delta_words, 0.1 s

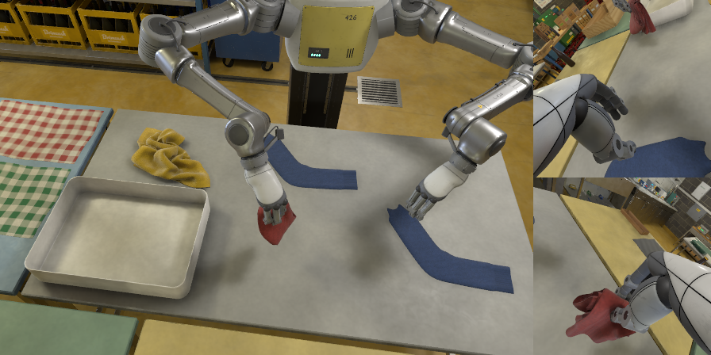R 28 852 554, 6 100 -4, 42 -6 -91, 7, tips 16 33 135, 25 56 136, 5 57 136, -11 53 132. L 422 890 611, -1 100 1, 81 0 58, 44, tips 14 -21 134, 25 -81 135, 7 -81 135, -11 -81 131. Base. Camera 1065, 1 79 62, 100 -1 0

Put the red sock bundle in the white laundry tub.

R left 54 up 4 near 13 tipnear 2 cw 5 close 7t505539483i495478489m501488494r500499500 L left 1 tipaway 0 open 1t500500500i500500500m500500500 B500500500
